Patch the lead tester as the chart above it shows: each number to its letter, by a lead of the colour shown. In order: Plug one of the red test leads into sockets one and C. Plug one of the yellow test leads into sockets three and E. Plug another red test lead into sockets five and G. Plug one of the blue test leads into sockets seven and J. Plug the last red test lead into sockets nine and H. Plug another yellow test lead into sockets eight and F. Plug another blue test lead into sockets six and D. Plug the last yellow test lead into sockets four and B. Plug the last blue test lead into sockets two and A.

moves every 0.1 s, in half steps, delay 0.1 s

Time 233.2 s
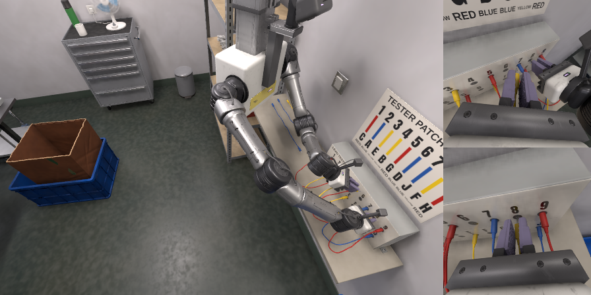C550 R647717330586547520523500403011e540658347 L631696354582547466462500407011e603697447

R517498506
R519496506
R517496506
R513496507
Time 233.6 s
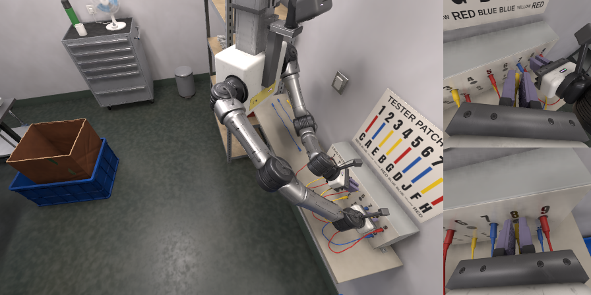C550 R649717330586547519522500402011e542658349 L631696354582547466462500407011e603697447

hold
hold
R504498502500500500500
hold
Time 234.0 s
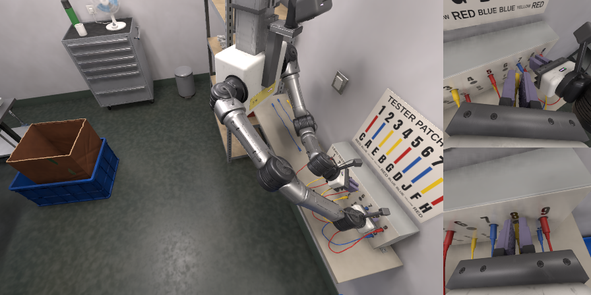C550 R650717330586548519521500402011e543658349 L631696354582547466462500407011e603697447

hold
hold
R502500500500500500500 L502500500
hold
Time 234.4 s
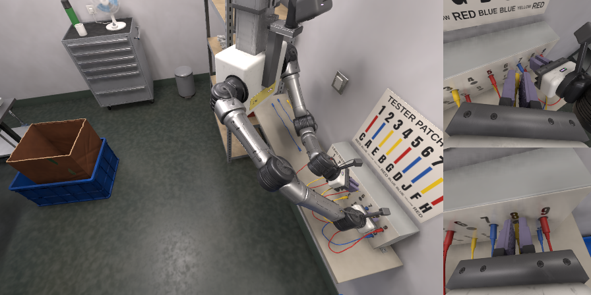C550 R650717330586548519522500402011e543658349 L631696354582547466462500407011e603697447

hold
hold
R500500500
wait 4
R500500500500500500510
R500500500500500500507
hold
hold
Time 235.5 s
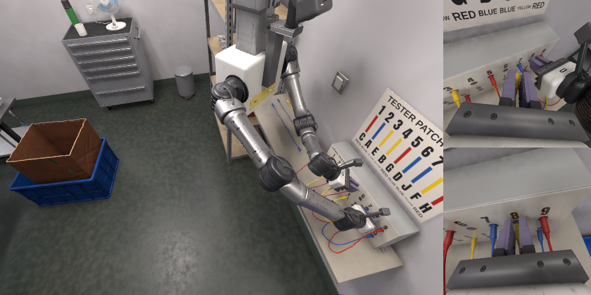C550 R650717330586548519522500402012e542658349 L631696354582547466462500407011e603697447

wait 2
R498500498
R492498499502500498500
R490498499502500498482
hold
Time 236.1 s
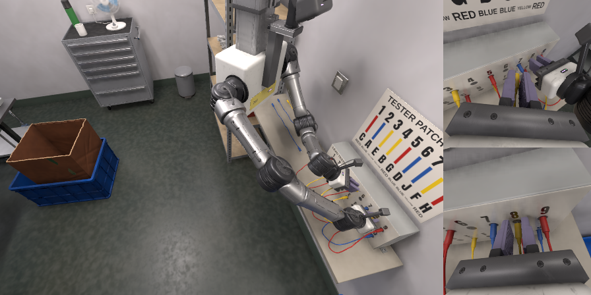C550 R649717330586547519522500402018e541658348 L632696354582547466462500407011e603697447

hold
hold
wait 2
R506498501
R513498505
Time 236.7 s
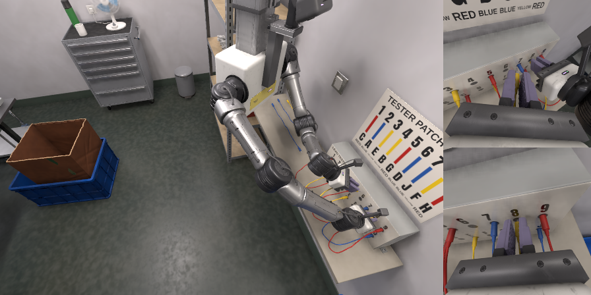C550 R648717330586547519522500402011e541658348 L631696354582547466462500407011e603697447

R519496510
R526494513
R526492513
hold
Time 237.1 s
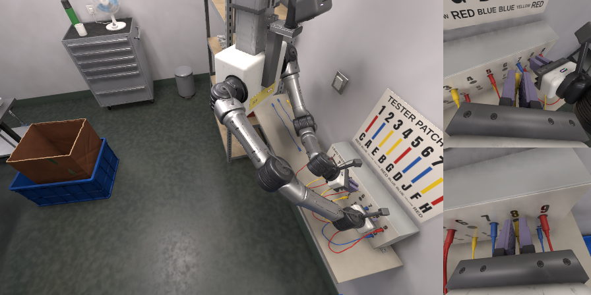C550 R649717330586548518521500402011e542657348 L631696353582547466462500407011e603697447

R511496507
R507496505
R505498506
hold
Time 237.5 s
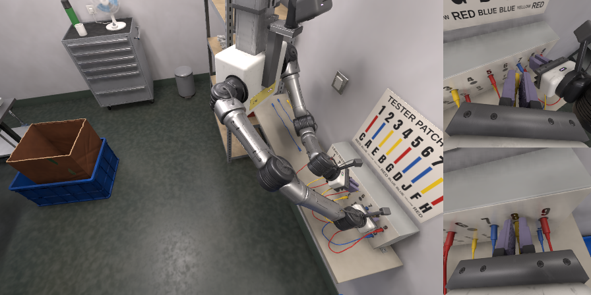C550 R650717331586548518521500402011e542657349 L631696354582547466462500407011e603697447

hold
R502500502500500500500
hold
hold
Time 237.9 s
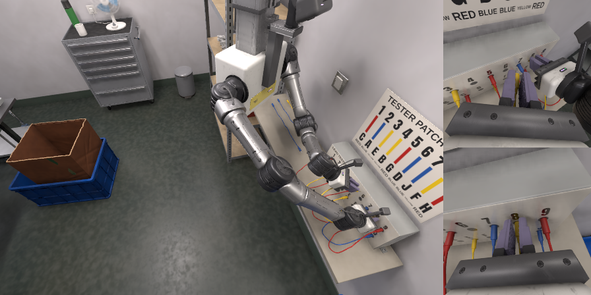C550 R650717331586548518521500402011e542658348 L632696354582547466462500407011e603697447

hold
R500500502500500500510
hold
R500500500
hold
R500500500
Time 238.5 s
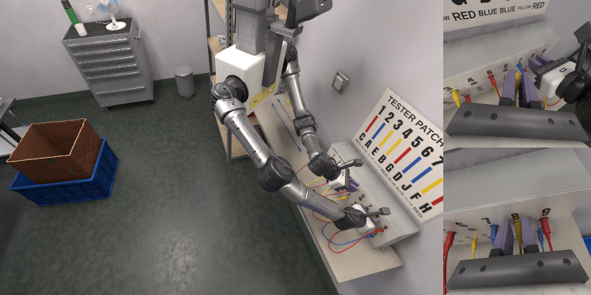C550 R650717331586548518521500402021e542658348 L631696354582547466462500407011e603697447

hold
hold
R492490499502500498500
R482480498
R457468491500504500500
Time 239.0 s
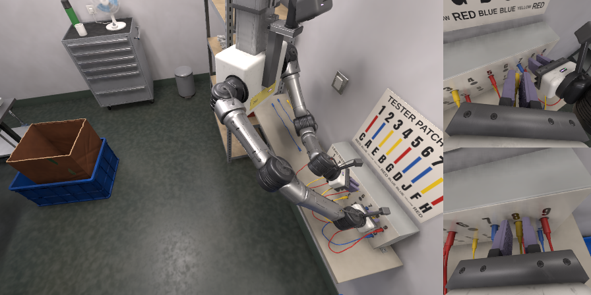C550 R649716331586547519521500402021e541657348 L632696354582547466462500407011e603697447

R434462485500510500500
R413468480500524500500
R403480479500538500500
R399490479500550500500
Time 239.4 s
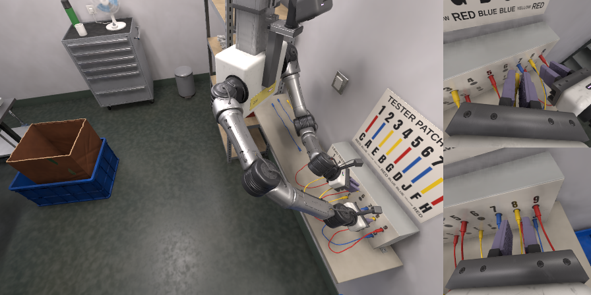C550 R636709328588547510511500401021e525650339 L631696354582547466462500407011e603697447

R397494482502558500500
R396498490502562500500e399518494
R395502498500564500500
R394506510500564500500
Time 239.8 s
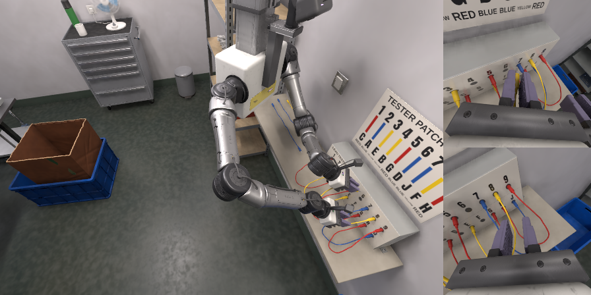C550 R613707324584547473469501405021e501649335 L631696354582547466462500407011e603697447

R394506522500562500500
R395508536500556500500
R399508548500550500500
R421508545500536500500
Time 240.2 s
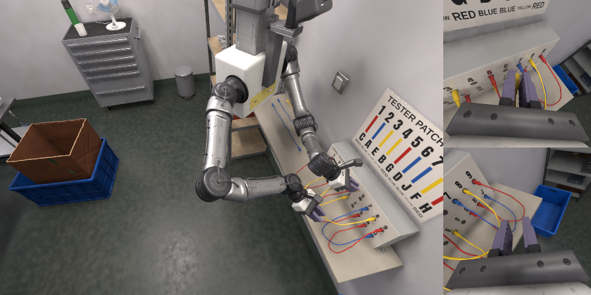C550 R589708329564547439431501428021e487655337 L631696354582547466462500407011e603697447

R450506534498522500500
R476504519498512500500
hold
hold
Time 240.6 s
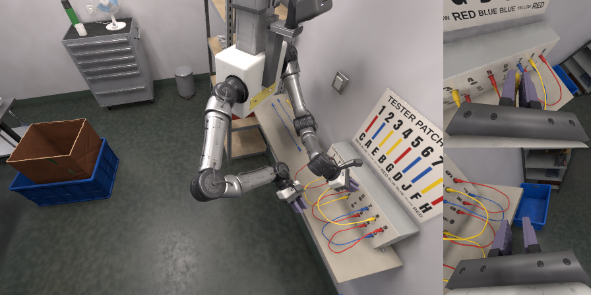C550 R577709336551546427418500443021e484659338 L631696354582547466462500407011e603697447

hold
hold
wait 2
R502500502
hold
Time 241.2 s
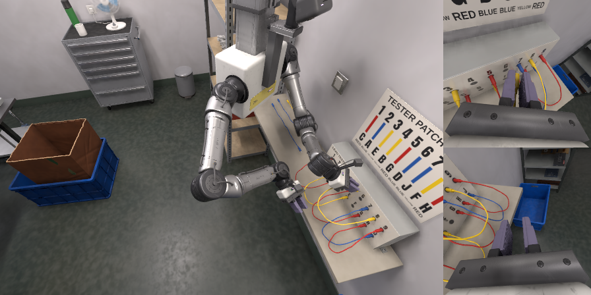C550 R577709337550547427418500443021e484659338 L631696354582547466462500407011e603697447

hold
hold
L502500500
L506500501 B499500499
L511500507500498500500 B499499497
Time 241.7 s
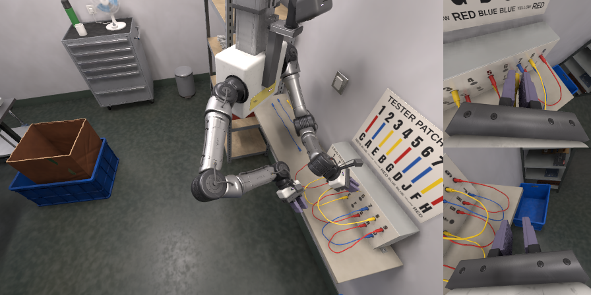C550 R577709337550547427418500443021e484659338 L632696354582547466462500407011e603697447

L516500512 B498497494
L523500511500496500500 B497496492
L528500517 B497495490
L535500520500496500500 B496494488
